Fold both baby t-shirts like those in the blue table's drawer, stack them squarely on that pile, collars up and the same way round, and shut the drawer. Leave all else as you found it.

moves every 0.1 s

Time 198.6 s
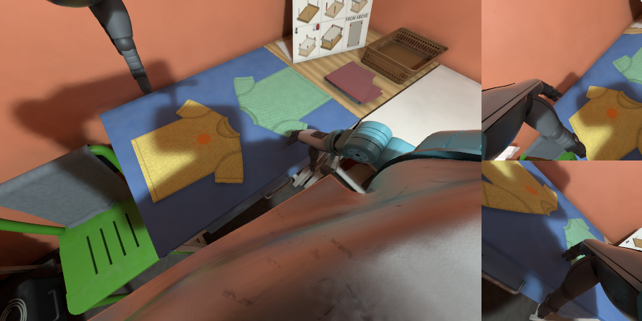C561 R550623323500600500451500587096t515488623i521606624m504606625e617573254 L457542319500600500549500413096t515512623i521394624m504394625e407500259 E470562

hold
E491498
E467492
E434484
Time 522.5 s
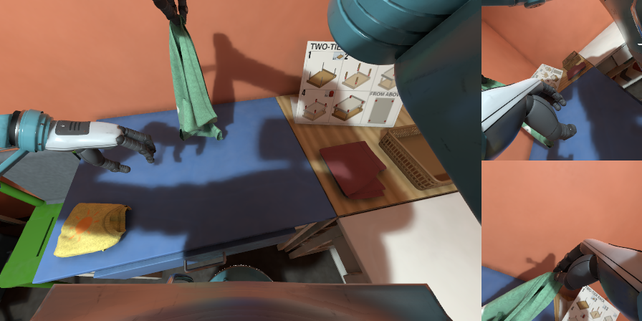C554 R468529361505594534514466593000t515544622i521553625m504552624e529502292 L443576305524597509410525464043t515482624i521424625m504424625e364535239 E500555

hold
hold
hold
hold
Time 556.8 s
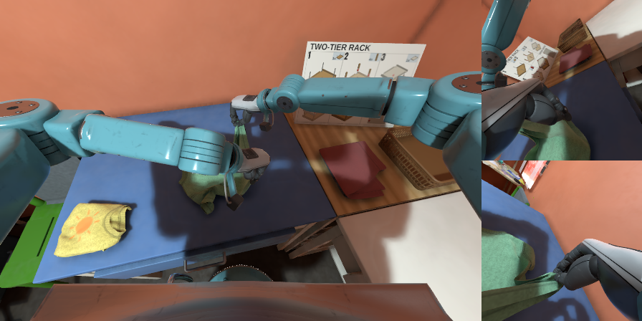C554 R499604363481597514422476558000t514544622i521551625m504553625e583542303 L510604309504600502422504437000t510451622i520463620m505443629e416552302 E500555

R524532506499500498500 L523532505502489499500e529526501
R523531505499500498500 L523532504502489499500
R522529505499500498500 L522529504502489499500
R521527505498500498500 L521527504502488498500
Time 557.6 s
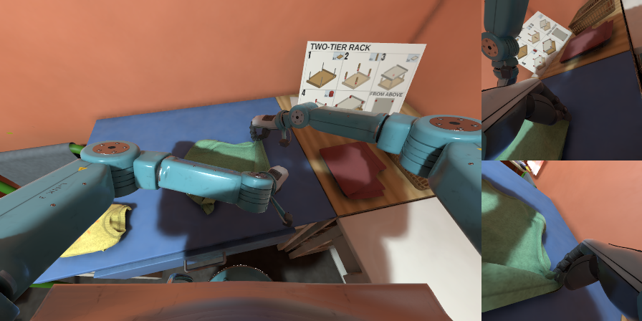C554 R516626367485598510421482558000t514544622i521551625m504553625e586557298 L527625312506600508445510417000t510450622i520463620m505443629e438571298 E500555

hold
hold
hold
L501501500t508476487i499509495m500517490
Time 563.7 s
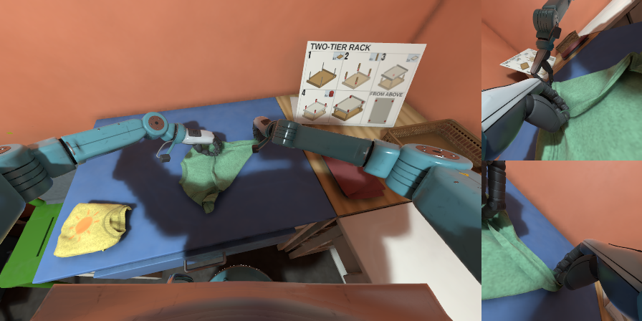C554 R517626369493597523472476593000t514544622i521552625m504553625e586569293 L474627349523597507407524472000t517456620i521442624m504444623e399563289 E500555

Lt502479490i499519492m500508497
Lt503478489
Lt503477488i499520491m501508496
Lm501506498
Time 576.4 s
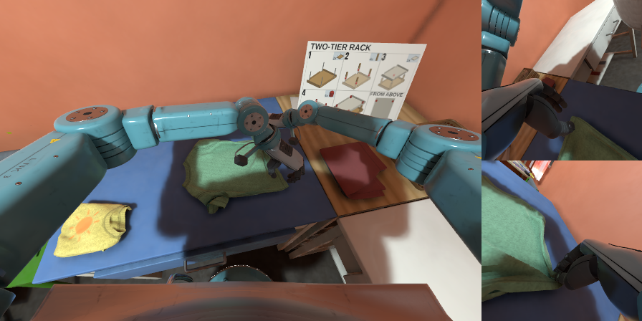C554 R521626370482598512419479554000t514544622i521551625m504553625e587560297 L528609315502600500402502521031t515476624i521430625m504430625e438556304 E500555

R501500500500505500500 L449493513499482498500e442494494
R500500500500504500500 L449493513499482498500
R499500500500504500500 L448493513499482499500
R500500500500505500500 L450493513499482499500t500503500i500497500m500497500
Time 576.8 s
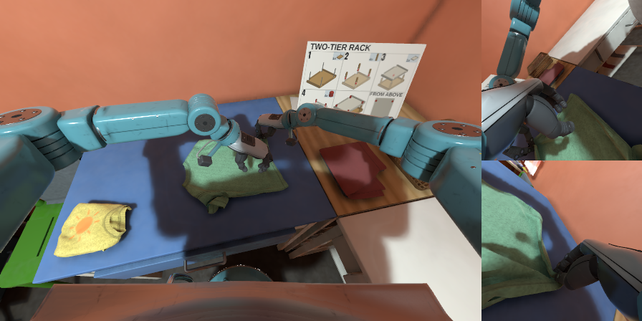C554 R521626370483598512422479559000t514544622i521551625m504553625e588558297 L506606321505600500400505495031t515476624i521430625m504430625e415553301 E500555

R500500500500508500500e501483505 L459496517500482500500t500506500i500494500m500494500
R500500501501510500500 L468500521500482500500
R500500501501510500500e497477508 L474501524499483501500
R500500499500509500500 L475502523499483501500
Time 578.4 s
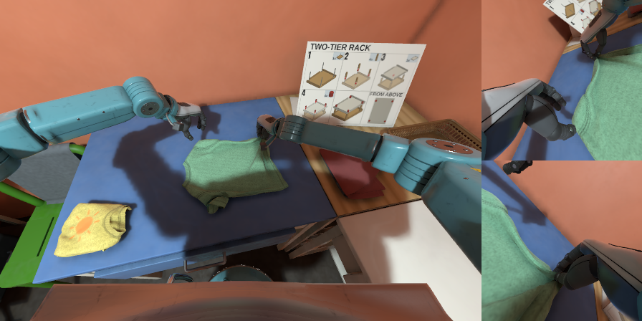C554 R521626371492597522468477592000t514544622i521552625m504553625e589566294 L460608360501600499453500412042t515482624i521425625m504424625e394551290 E500555

R499501500501507501500 L482501517500488501500
hold
L499500501501499501500
hold
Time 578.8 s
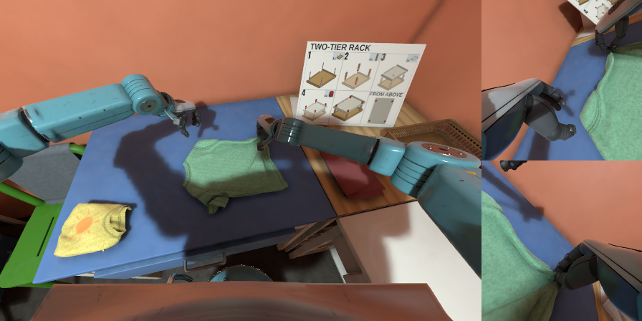C554 R521626371492597523472476593000t514544622i521552625m504553625e588568293 L457608363500600500460500408042t515482624i521425625m504424625e394551291 E500555

L501500500500500500500
L503503500499497500500t501496500i500504500m500504500
L507509502498490500500t501493499m500502499
L511516503496484501500t500499500i500501500m500501500e518504512
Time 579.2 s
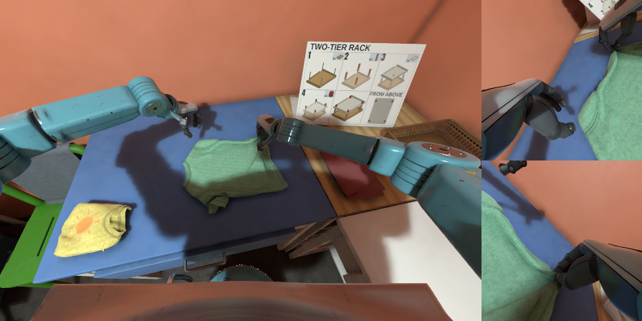C554 R521626371492597523472476593000t514544622i521552625m504553625e588568293 L459610363500600498469498405035t515477624i521428625m504427625e396552292 E500555

L513519504495482501500t500496500i500503500m500502500e522506513
L513519504495482501500t501488498i500509498m500505499
L512519504495482501500t500501500i500501500m500500501
L511522504496484501500t500504501m500500501
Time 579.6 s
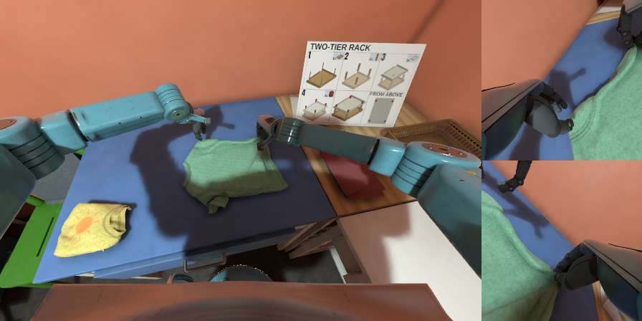C554 R521626371492597523472476593000t514544622i521552625m504553625e588568293 L464618365500600490494490401028t516473623i521432625m504429625e406555297 E500555

L507531502498491501500
L502533500t500501500i500500501
L499521498t500495499i500504499m500503499
L499506497t500496500i500504500m500504500
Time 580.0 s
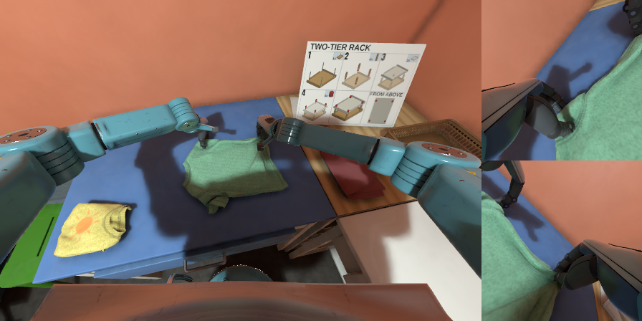C554 R521626371492597523472476593000t514544622i521552625m504553625e588568293 L465628365500599490500490401029t515475624i521431625m504430625e411561297 E500555

L500503495t500494499i500505499m500503499
L500502496t501486497i500510498m500505499
L500503495t502476492i499518495m500509497
L500502495t503471488i499521492m500511496
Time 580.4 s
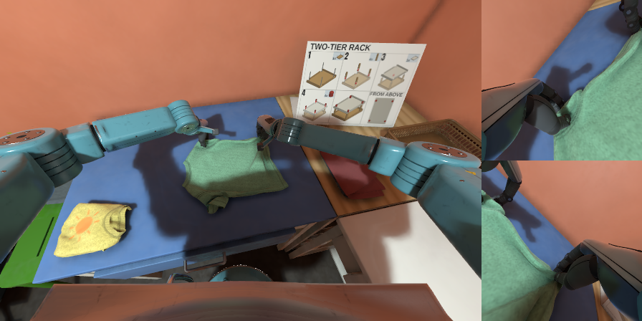C554 R521626371492597523472476593000t514544622i521552625m504553625e588568293 L465629363500599489499489401003t516458620i521443622m504438623e410561297 E500555

L500500496i499515494m500510497
L499500498t502483493
Lt502486494i500512496
L500500499t501488496i500511497m501503500
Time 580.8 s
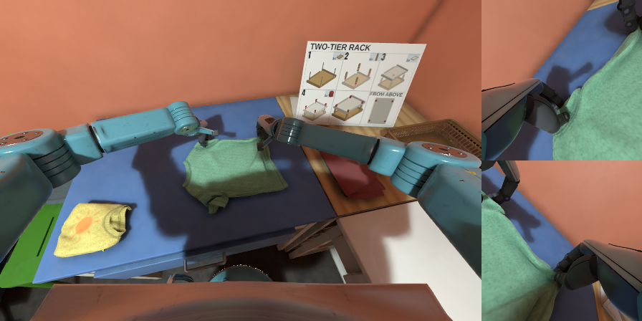C554 R521626371492597523472476593000t514544622i521552625m504553625e588568293 L465629362500599489499489401000t516457620i521443623m504442623e410561296 E500555

Lt501489496
Lt502480491i499517493m500507498
Lt503478489i499519492m500508497
Lt503477489m500508497
Li500520492m501508497
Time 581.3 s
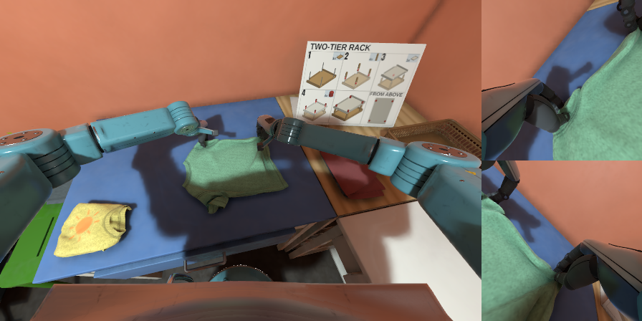C554 R521626371492597523472476593000t514544622i521552625m504553625e588568293 L465628362500599489499489401000t515457621i518443624m504444623e410561296 E500555

Lt503476488i501520491
Li503521491m500508497
L500497499504499500500t505475488
L500492497510498500500t504475487i503521491m500508496
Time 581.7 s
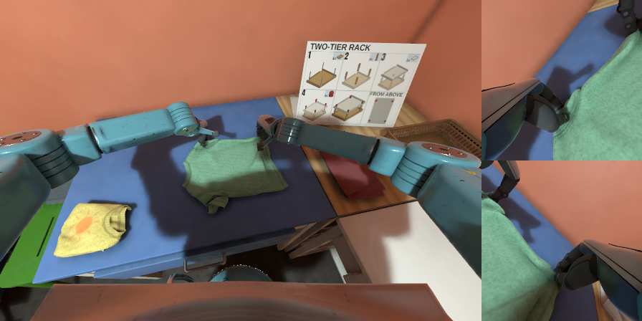C554 R521626371492597523472476593000t514544622i521552625m504553625e588568293 L465627362500600493500493400000t514458622i516443624m504445624e409561296 E500555

L500489496513498500500t505474487m501508496e488499494
L500489496513498500500i503522490m501509496
L501492498509498500500
L500497499t503473486
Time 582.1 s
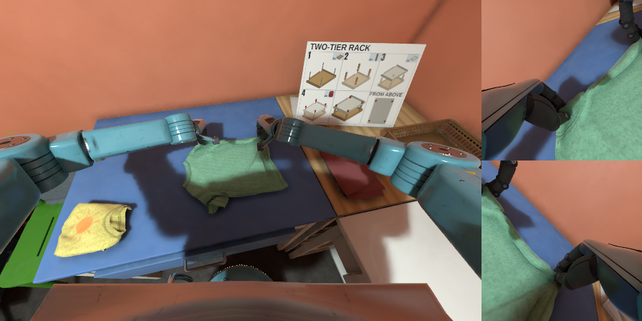C554 R521626371492597523472476593000t514544622i521552625m504553625e588568293 L465624361500600508503508400000t517457622i521444625m504447623e405562294 E500555

Li499523489
hold
Lm501507496
hold
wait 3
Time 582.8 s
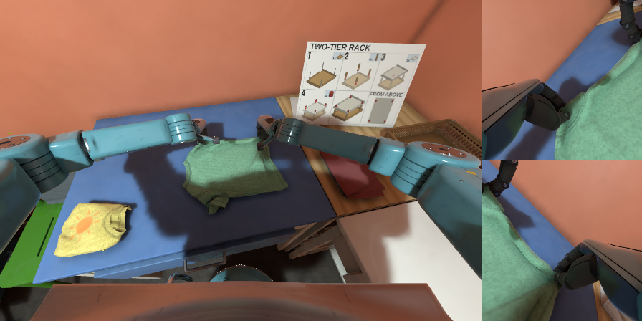C554 R521626371492597523472476593000t514544622i521552625m504553625e588568293 L465624361500600508503508400000t517457622i521444625m504448623e405562294 E500555

R501496498 L501497497505499501500
R501493496501500500500 L502494494510498501500
R502491494501499500500 L502493491512498501500
R502492492502499500500 L502493490513498501500
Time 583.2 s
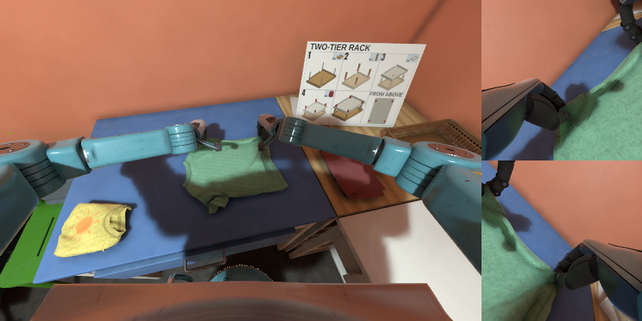C554 R521623369492597524471475592000t514544622i521552625m504553625e590567293 L466621359498598521505521402000t517456622i521444625m504448623e403564292 E500555

R503493486507499502500e516504490 L503493482514498501500
R505495478512500504500 L505495473516499501500
R507499473515500505500 L507499467517500501500e495516488
R506503473516500506500 L507504467517500501500e499518488
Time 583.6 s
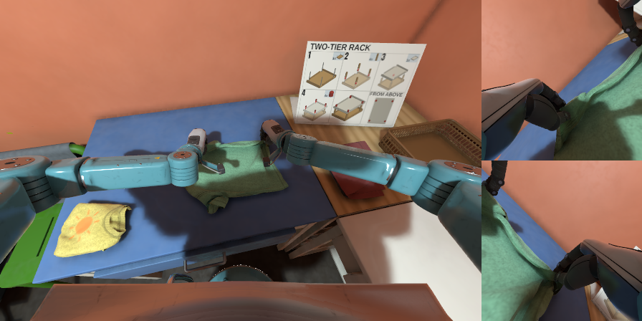C554 R523621361487591540473458586000t514544622i521552625m504553625e597571286 L468619349497590543506543410000t517456622i521443625m504448623e401569288 E500555

R504508477515500505500 L506510471515500501500e503519489
R503510482513500504500 L505514478512500501500
R502511489508500503500 L503513487508500501500
R501509494504500502500 L501511493504500500500
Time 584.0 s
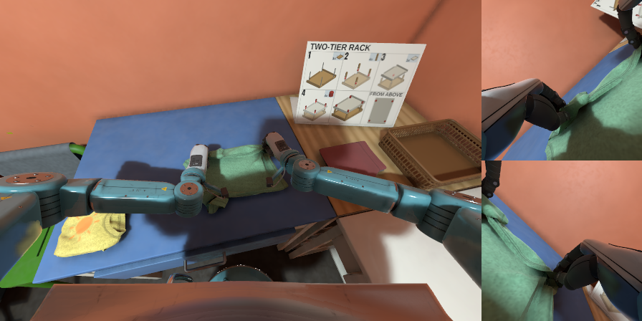C554 R524625355483583553475444579000t514544622i521552625m504553625e601581275 L469623342496582556505557418000t517456622i521443625m504447623e402576284 E500555

L500507497502500500500
R500502499501500500500
hold
hold
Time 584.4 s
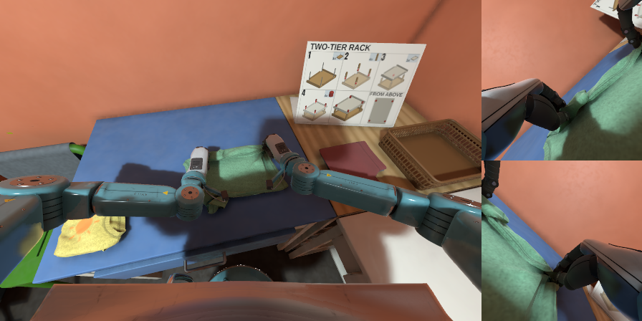C554 R524625354483582555475443578000t514544622i521552625m504553625e601582274 L469625341496582557505558418000t517456622i521443625m504447623e403577283 E500555

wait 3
R500500500499500500500t505526487i498481490m501491495 L500500500499500500500t502476488i498521490m500507497
Rt503514494i499490495m500496497 Lt500489495i499512495m500502499
R500500500499500500500t501495500i500504499m500505500 L500500500498500500500t498505501i498500499m500494501
R500500500499500499500t501493502i500504500m500503501 L500501500498500500500t497509502i498498500m500494502
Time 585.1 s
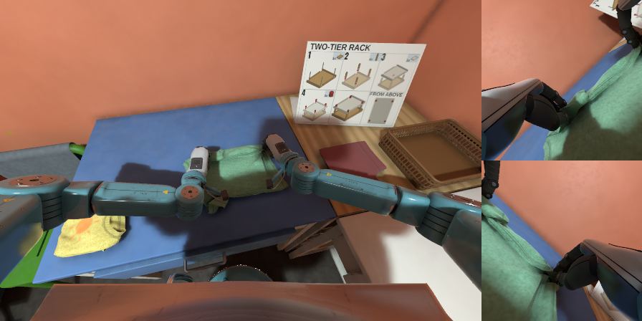C554 R524625354483583554475444579000t514544622i522554625m504554625e601582274 L469625341496583556505556417000t517457622i522443625m504446624e403577283 E500555

R500499499498500499500t502486502i499510500m500509501 L500500500498500500500t498515503i499492500m500489502
R501499498497500499500t502485502i499512501m500509501 L500500498497500500500t499513502i500491500
R502499494492500498500t500492501i500507501m500506500 L502500494492500499500t500506501i500495500m500495500
R502500489487500496500t500498500i500502500 L503500489486500499500m500499500
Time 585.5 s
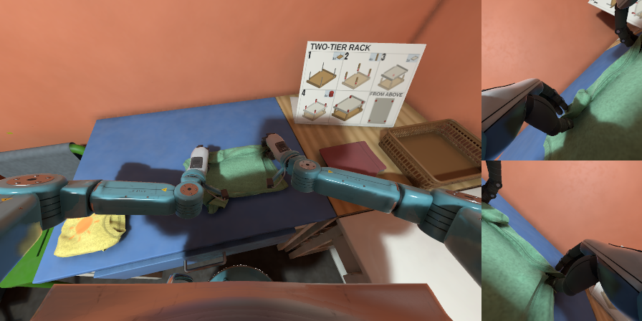C554 R524625353484586549474449582020t516529625i521565626m504564626e601580275 L470625340497586551506551414021t515472625i521435625m504435626e402576283 E500555

R503500486483500494500 L503499486483500499500t500499500m500501500
R503500485483500494500e504479515 L503499485482500499500e498490506
R502499485484500495500 L504498485484500499500
R503498486486500496500 L504497484486500499500
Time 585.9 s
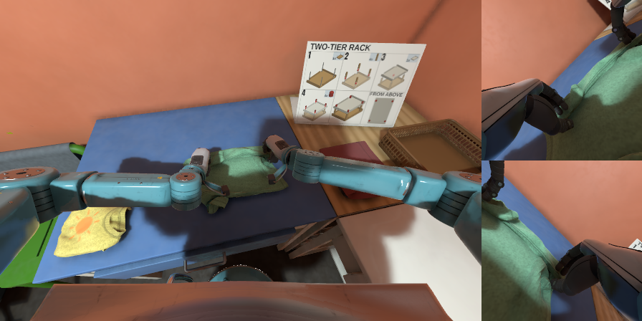C554 R526625346491596528471471591019t516530624i521564625m504564626e603572281 L471625333498596529506529405020t515471625i521436625m504436626e401573285 E500555

R503497486488500496500 L504497484487500499500
R504495487489499496500t500497500i500502500m500503500 L501495485488501499500t500502500i500498500m500497500
R509486492491496496500t500494500i500505500m500506500 L490486485490504500500t500505500i500495500m500494500
R514475497492493497500i500505500 L477476486492507500500
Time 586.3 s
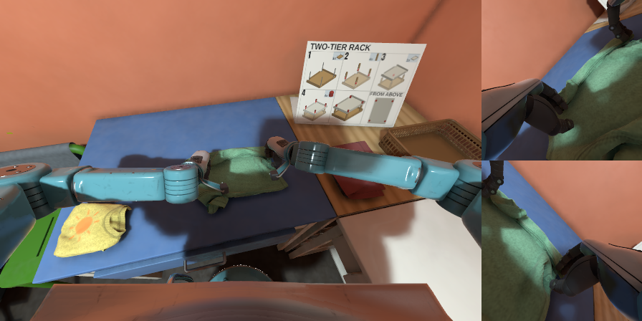C554 R528623340496599512468487594024t515527624i521566625m504567625e605566283 L470622326499599513504513401024t515473625i521434625m504433626e399570285 E500555

R517468500494491498500 L471470486494509500500
R518468501494490498500 L470470486494510500500e463466483
R518469501494490497500 L470471486493510501500
R516471501494491497500 L472472488493509501500
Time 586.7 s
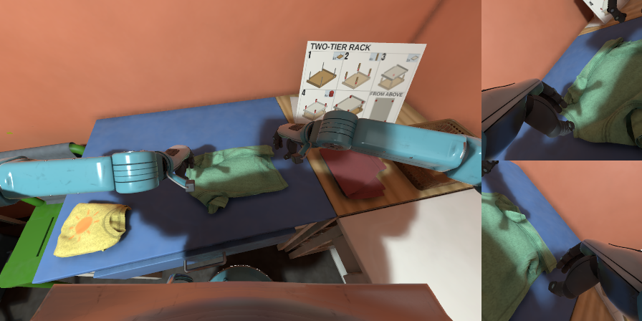C554 R535610340498600504455496589030t515524624i521569625m504570626e612555282 L458610319500600504490504401030t515476625i521431625m504430626e383557278 E500555

R510481500496494499500 L482481492496506500500
L493493497
L499500500499500500500
hold
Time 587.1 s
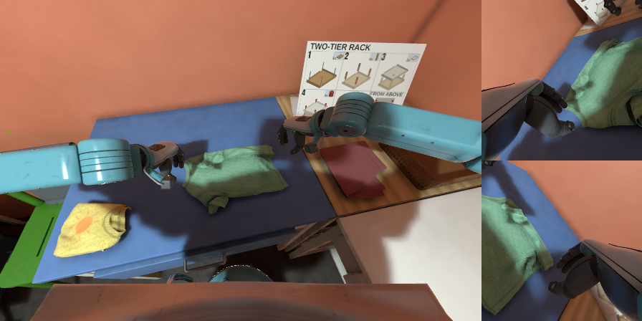C554 R538605340499600500451500587030t515524624i521570625m504570626e614551282 L453605317500600500485500401030t515476625i521431625m504430626e378552273 E500555

R500500500
B496498500
B486492500
L501499499 B474486500
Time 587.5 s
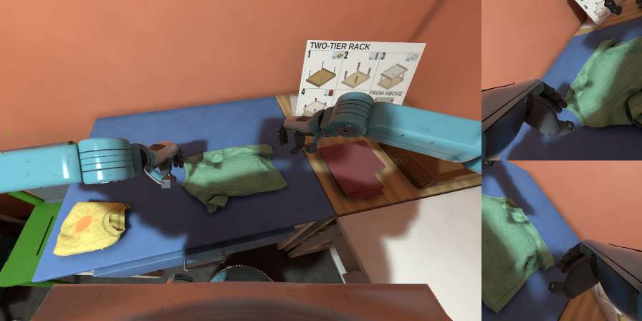C554 R538605340499600500451500587030t515524624i521570625m504570626e614551281 L454605317500600499486499401030t515476625i521431625m504430626e379552273 E500555

R501499498500500500500 B469484499
R501499498 B475487499
B488493500
hold
